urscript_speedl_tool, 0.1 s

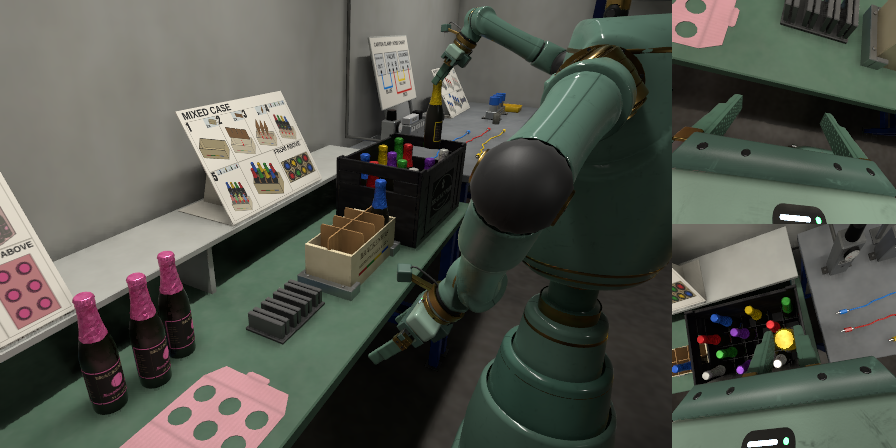R 334 169 1522, -46 84 28, 53 0 85, 28. L 104 526 661, -56 77 32, 49 0 87, 110. Base. Camera 610, 0 41 91, 100 -1 0

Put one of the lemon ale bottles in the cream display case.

speedl(in_tool([0.057, -0.173, -0.119, 0.09, 0.00, -0.15]), a=5) # right
rq_move(255) # right
speedl(in_tool([0.000, 0.000, 0.000, 0.00, 0.00, 0.00]), a=5) # left
rq_move(0) # left
set_base([0.000, 0.000, 0.00])
